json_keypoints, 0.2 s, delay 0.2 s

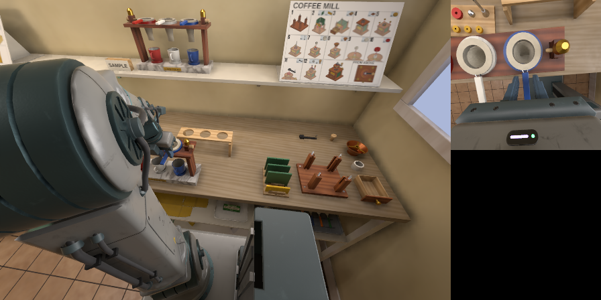R 206 -329 1070, -1 -26 -97, -100 1 0, 28. Base. Head -83 46. Camera -67 70 1533, 8 -69 -72, -99 -12 0
{"arm": {"points": [206.6, -297.7, 1185.8, 229.9, -329.3, 1069.9, 181.5, -328.7, 1070.1]}, "base": [0.0, 0.0, 0.000], "head": [-1.449, 0.800]}

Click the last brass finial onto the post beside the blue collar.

{"arm": {"points": [206.8, -287.7, 1214.6, 230.1, -319.3, 1098.6, 181.7, -318.8, 1098.9]}}
